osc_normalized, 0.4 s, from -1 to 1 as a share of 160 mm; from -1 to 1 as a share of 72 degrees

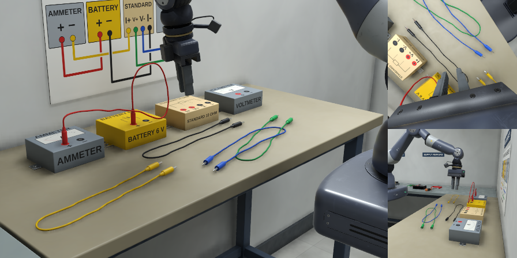R 616 -36 149, -5 -14 -99, -90 43 -1, 22. Camera -202 862 472, 63 -71 -33, -75 -66 1

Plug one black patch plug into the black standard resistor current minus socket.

[-0.012, -0.278, -0.017, 0.071, -0.067, -0.510, 0.59]
